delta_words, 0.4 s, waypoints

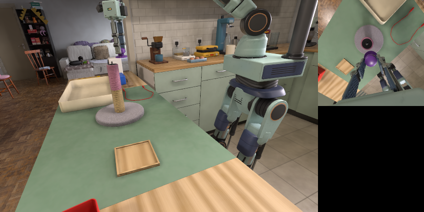R -182 63 805, 0 100 0, 19 0 98, 40. Base. Camera 409, -2 41 91, 100 5 0

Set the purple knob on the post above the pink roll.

R left 20 down 3 near 2 ccw 9 close 12
